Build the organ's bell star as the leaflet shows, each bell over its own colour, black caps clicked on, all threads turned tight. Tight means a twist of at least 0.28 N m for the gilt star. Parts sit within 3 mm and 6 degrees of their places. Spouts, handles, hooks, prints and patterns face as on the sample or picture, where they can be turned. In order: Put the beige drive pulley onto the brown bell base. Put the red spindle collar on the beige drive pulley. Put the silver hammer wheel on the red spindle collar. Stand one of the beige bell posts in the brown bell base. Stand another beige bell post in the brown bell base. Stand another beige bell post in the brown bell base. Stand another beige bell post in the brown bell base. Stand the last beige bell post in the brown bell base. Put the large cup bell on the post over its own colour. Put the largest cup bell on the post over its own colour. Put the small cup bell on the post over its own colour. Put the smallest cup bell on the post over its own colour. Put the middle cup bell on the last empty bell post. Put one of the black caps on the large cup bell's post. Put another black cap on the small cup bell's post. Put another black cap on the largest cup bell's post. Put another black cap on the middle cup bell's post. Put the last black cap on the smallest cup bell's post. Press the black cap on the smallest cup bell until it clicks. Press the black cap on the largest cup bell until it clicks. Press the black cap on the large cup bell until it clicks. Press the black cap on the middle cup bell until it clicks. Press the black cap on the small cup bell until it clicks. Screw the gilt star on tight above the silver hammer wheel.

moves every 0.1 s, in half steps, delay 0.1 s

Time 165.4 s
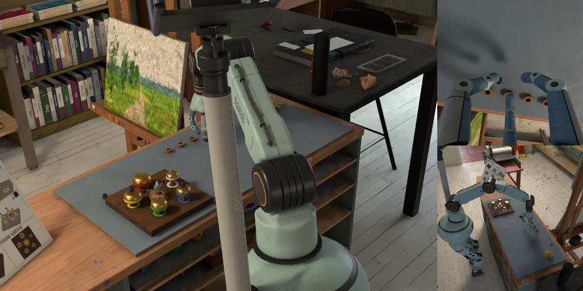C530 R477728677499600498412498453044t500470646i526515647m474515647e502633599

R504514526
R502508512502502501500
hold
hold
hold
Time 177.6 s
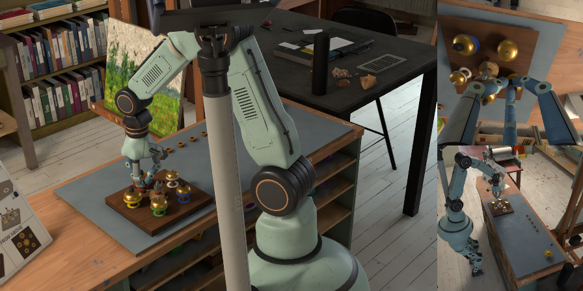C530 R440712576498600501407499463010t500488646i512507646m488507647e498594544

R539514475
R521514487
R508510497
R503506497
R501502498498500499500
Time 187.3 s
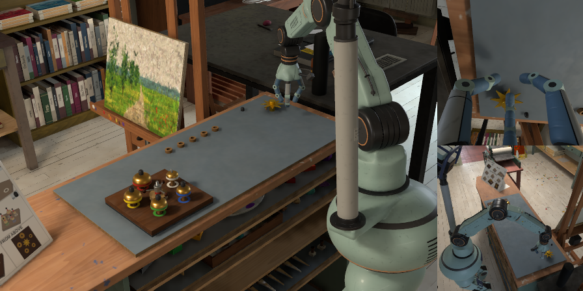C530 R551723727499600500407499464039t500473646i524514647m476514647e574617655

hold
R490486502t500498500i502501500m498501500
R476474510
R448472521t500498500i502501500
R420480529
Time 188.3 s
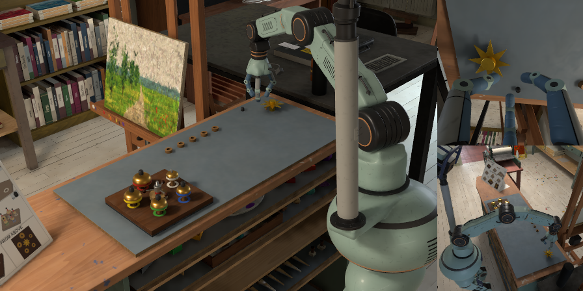C530 R522723737499600499407499464043t500470646i526515647m474515647e562633662

R427530528
R455528518
R483524508
R497514503
hold
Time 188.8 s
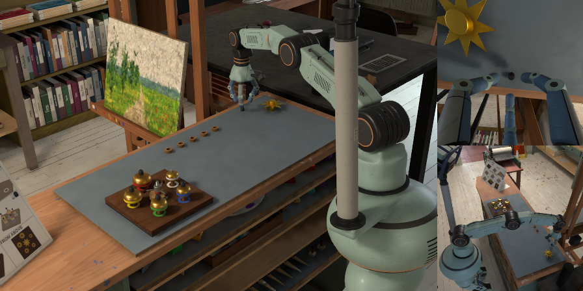C530 R509730742499600500407499463043t500470646i526515647m474515647e553654668

hold
hold
R500504496t500505500i496497500m505498500
R501510492
R501520494i496498500m505497500
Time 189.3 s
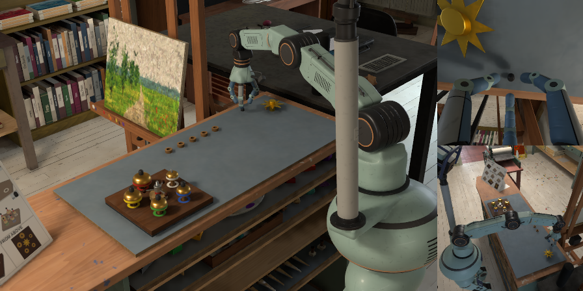C530 R509731741499600500407499463039t500473646i524514647m476514647e553654667

R501526498t500505500i495498500m505497500
R500522500i495498500m505497500
R500514500t500504500i496497500m505497500
Rt500505500i496497500m505497500
Ri496497500m505497500
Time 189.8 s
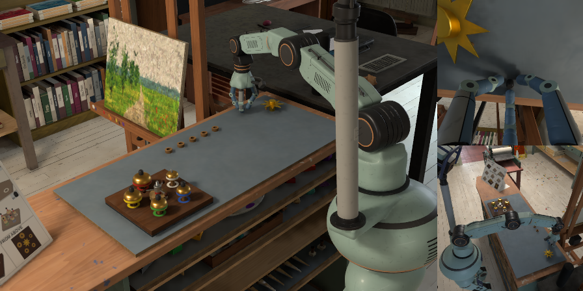C530 R509736741499600500407499463025t500479646i518510647m483510647e553655667

Rt500505500i495498500m505497500
Rt500505500i495498500m505497500
Rt500505500i495497500m505497500
Rt500505500i495497499m505497499
Rt500502499i497498498m504498498
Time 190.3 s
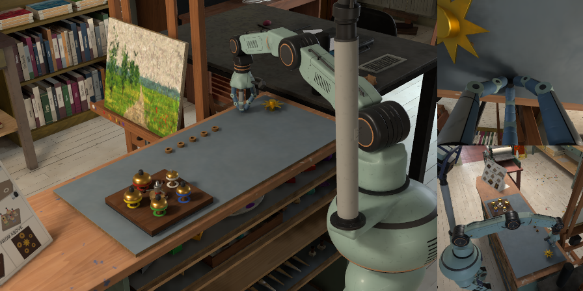C530 R509736741499600500407499463012t500486647i512507647m489507648e553655667

Rt500504497i494496496m507496495
hold
Rm506497497
R500498500i495497497
R498486499
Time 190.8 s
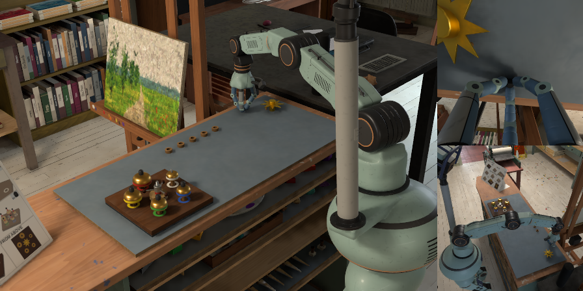C530 R509736741499600500407499463010t500486646i512507646m490506647e553655667

R496470494
R487462469
R477464442
R467472419
R461480407
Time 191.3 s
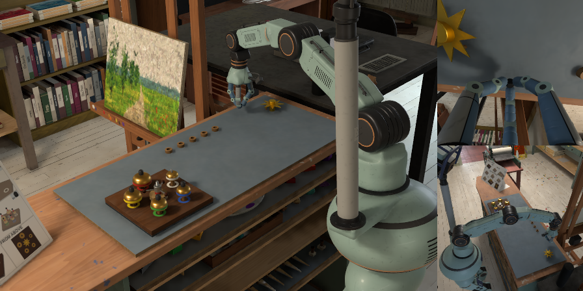C530 R506728732499600501407499463011t500486646i512507646m490506647e552645663

R459484402
R460486400
R460486400m505496497
R459486402
R459486402
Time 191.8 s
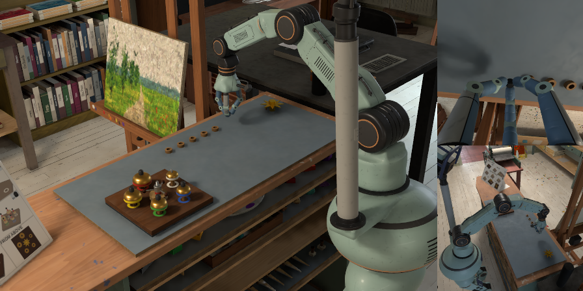C530 R495724706499600501407499463010t500486646i512507646m490506647e549627648

R459486402
R459486402
R459486402
R461486403
R459486402
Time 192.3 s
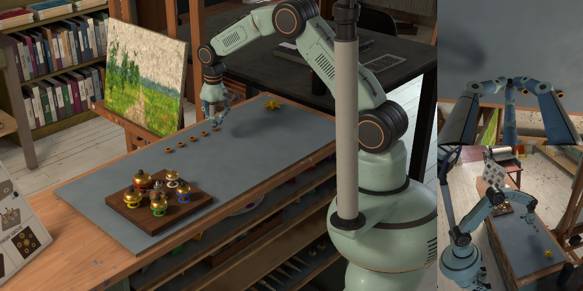C530 R484721679499600501407500463010t500486646i512507646m490505647e546617634

R457486401
R457486401
R459486402i496496498
R461486403
R458486404499500502500
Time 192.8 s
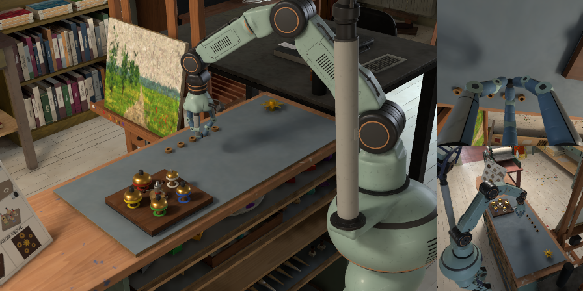C530 R473717652500600501407500463010t500486646i512507646m490505647e543613621

R458486404
R459486402
R459488402
R459490402
R460492405
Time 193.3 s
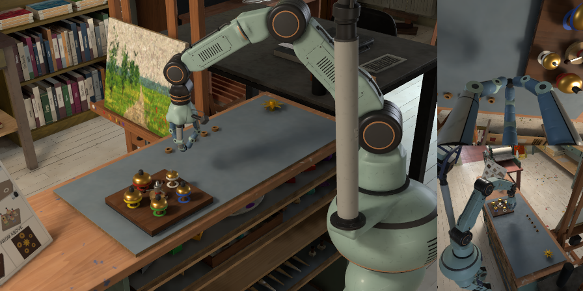C530 R461713626499600501407499463011t500486646i512507646m490505647e539612610

R464500415
R470510428
R480514455
R490512476
R496510490
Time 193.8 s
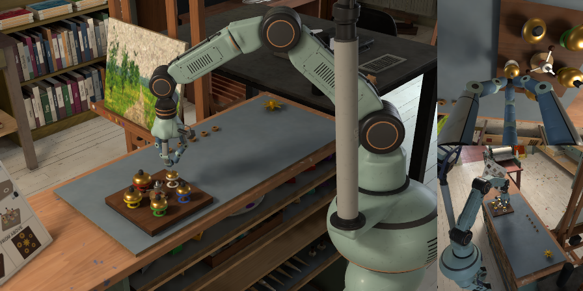C530 R454714607499600501407500463011t500486646i512507646m490505647e533615602

R498506495
hold
hold
hold
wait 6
R503504499
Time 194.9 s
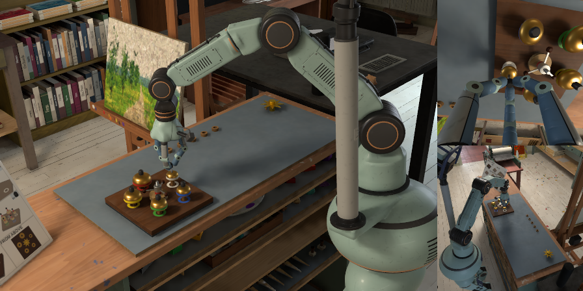C530 R453715606499600500407499463011t500486646i512507646m490505647e533615601

R504508500
R504510500
R502512501
R500514500
R498512499
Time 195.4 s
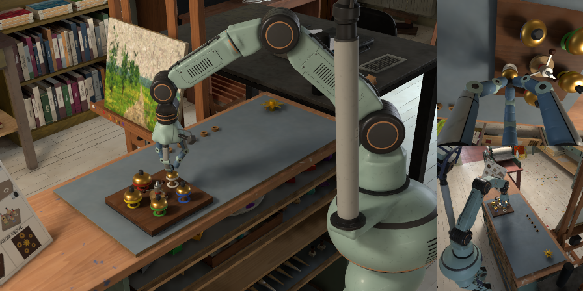C530 R454718606499600500407499463011t500486646i512507646m490505647e532616601

R500508500
hold
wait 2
R500500500t500503499i498498499m502499499
R500498500t500501500i499500500m501500500
Rt500498500i502501500m498501500
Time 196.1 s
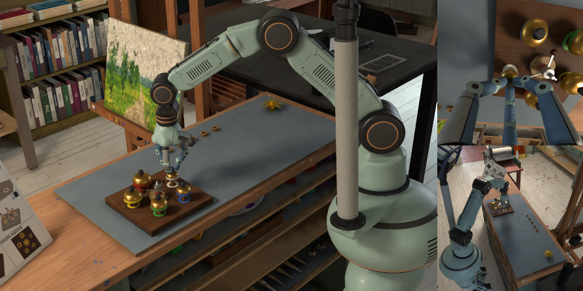C530 R454719606499600500407499463011t500486646i512507646m490505647e532616601

Rt500496500i504502500m496502500
R500498500t500496500
R500494500m495503500
R500486500t500499500
R501482498i501501500
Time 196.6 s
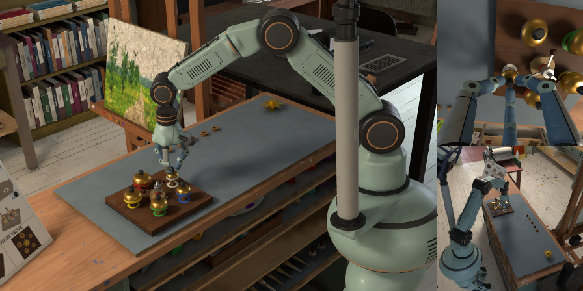C530 R454718606499600500407499463020t500481647i516509647m486508647e532616601

R501484498
R501490498
R503494499
hold
R500500500
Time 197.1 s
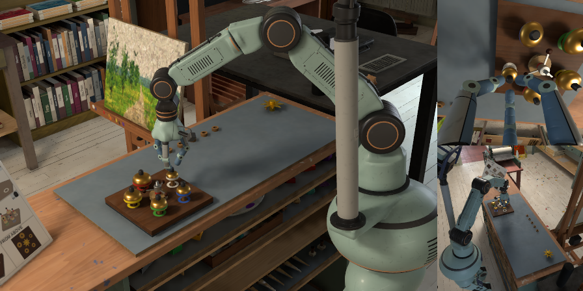C530 R454715606499600500407499463023t500481647i517509647m483509647e533614601

hold
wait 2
R500502500t500505500i496498500m505498500
hold
R500504500t500505500i496498500m505497500
Rt500505500i495497500m505497500
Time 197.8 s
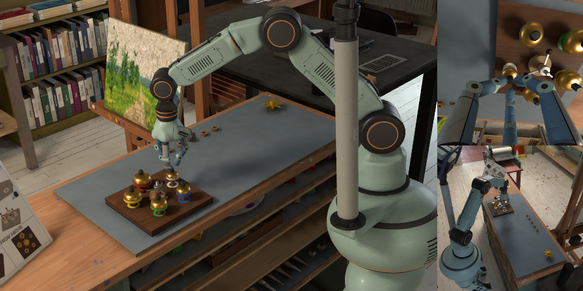C530 R454715606499600500407499463015t500485647i514508647m487508647e533615601

Rt500505500m505497500
Rt500505500i495497500m505497500
R500502500t500505500i495497500m505497500
Rt500505500i495497500m505497499
R500506500t500503500m503498499
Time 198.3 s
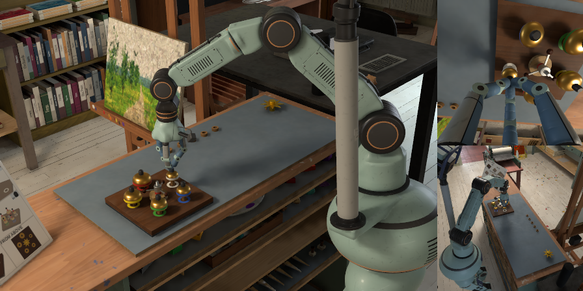C530 R454716606499600500407499463001t500492647i508505647m493504648e533615601

R500512500t500505498i494497497m507496497
R500522500t500506497i492495495m509495495
R500530500t500507496i491495494m510494494
R501530498
hold
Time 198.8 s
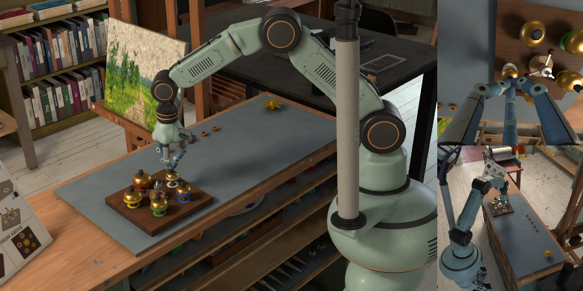C530 R454717606498600500407498463000t500493647i507504647m493504647e533615601

R501528498
hold
R501526498
R501510498
R501492498
R496480498
R490472498m510494495
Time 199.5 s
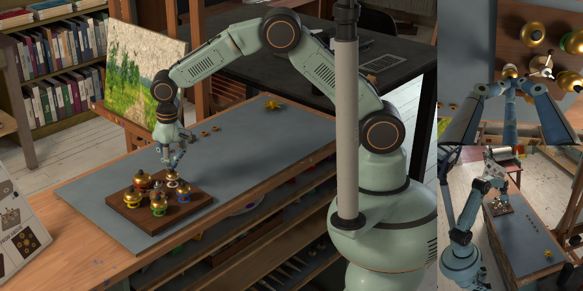C530 R454716606499600500407499463000t500494646i506504647m494504647e533615601

R471470496t500508496i490494494m511493494
R448472495i489493494m512493493
R434488492t500509495i488493493m513492492
R430506490
R436518492t500510495i488493492
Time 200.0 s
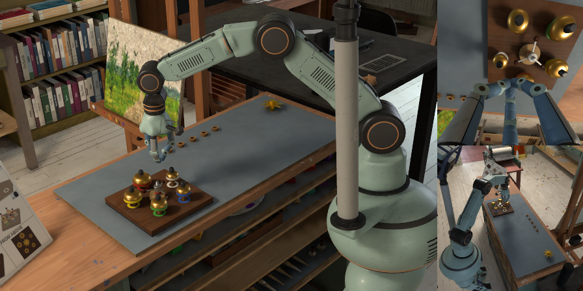C530 R445710604499600500407499463000t500494646i506504647m494504647e528620600

R446520494t500507497i491495495m510494494
R465520496t500504498i495497497m506497497
R482518497t500503498
R494518498i495497497
R498522499
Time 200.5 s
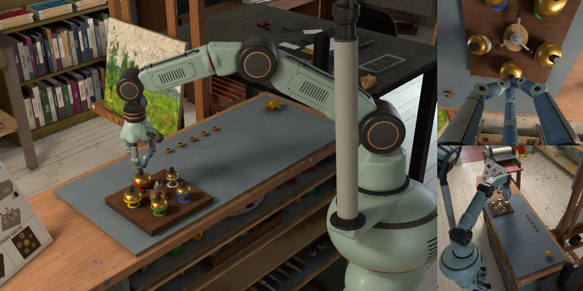C530 R433715603499600500407499463000t500493647i507504647m494504648e518634599

R500526500
R500530500t500506497i493496496m508496495
R502530501t500507497i491496496m509496495
R502530501
Rt500507497i491496496m510495495
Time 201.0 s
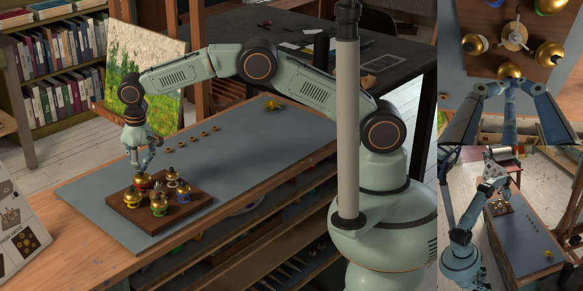C530 R432717603498600500407498463000t500493647i507503646m494503647e518635599

hold
R502526501
R502512501
R502494501t500507497
R499482497
R498472490t500507497
R495468470t500508496i490494494m511494494
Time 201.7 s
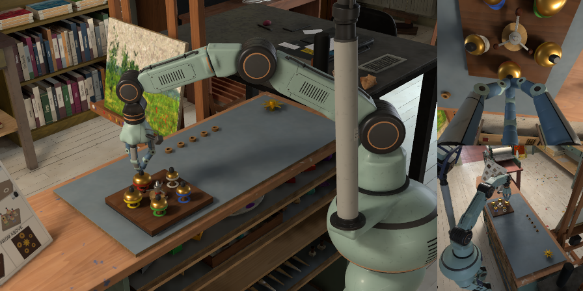C530 R432714602499600500407499463000t500493647i507504647m494504647e518635599

R491470449t500509496i489494494m512493493
R488488436t500510495i488493493m513492492
R488506432
R488518436i488493492
R490522446t500507496i491495494m510494494
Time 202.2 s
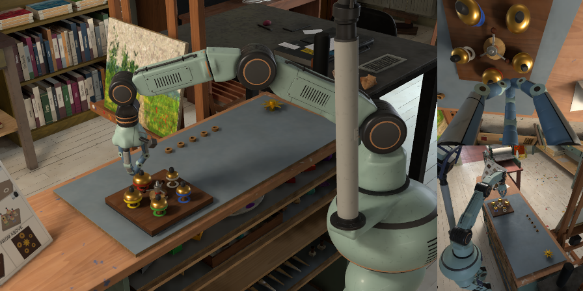C530 R430711588499600500407499463000t500494647i506504647m494504647e517636592

R493520465t500503498i495497497m506497497
R497516481
R499518493
R501522498
R500528500
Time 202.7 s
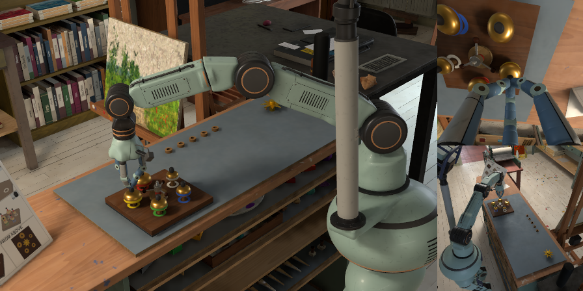C530 R428716581499600500407499463000t500493647i507504647m494504648e515640588

R500530500t500505497i493496496m508496495
R500530500t500506497i492496496m509495495
hold
Rt500507497i491495496m510494495
hold
R500526500
R500512500
R502494501
